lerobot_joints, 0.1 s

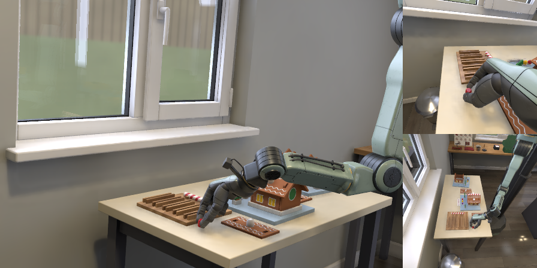R joints -23 3 98 -39 -76 102, 610 90 30, 45 18 -88, 37 -93 0, 4, tips 19 41 148, 21 74 150, 8 53 85, -13 49 75. Torso joints 688. Base. Camera 524 1464 501, 8 -98 -17, -99 -9 8
{"j1.pos": -23.1, "j2.pos": 2.5, "j3.pos": 97.9, "j4.pos": -38.8, "j5.pos": -76.2, "j6.pos": 102.3, "grip.pos": 3, "thumb_x.pos": 19.3, "thumb_y.pos": 40.7, "thumb_z.pos": 148.3, "index_x.pos": 21.0, "index_y.pos": 73.6, "index_z.pos": 149.7, "middle_x.pos": 7.8, "middle_y.pos": 53.1, "middle_z.pos": 84.7, "ring_x.pos": -13.3, "ring_y.pos": 48.9, "ring_z.pos": 75.2, "t1.pos": 687.8, "forward.pos": 0.0, "left.pos": 0.0, "turn_left.pos": 0.0}

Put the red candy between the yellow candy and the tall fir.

{"j1.pos": -22.3, "j2.pos": 2.7, "j3.pos": 101.9, "j4.pos": -37.9, "j5.pos": -78.8, "j6.pos": 99.1, "grip.pos": 0, "thumb_x.pos": 20.3, "thumb_y.pos": 50.5, "thumb_z.pos": 145.7, "index_x.pos": 21.9, "index_y.pos": 65.0, "index_z.pos": 147.2, "middle_x.pos": 7.8, "middle_y.pos": 53.1, "middle_z.pos": 80.7, "ring_x.pos": -13.3, "ring_y.pos": 48.8, "ring_z.pos": 72.9, "t1.pos": 687.8, "forward.pos": 0.2, "left.pos": 0.0, "turn_left.pos": 0.0}
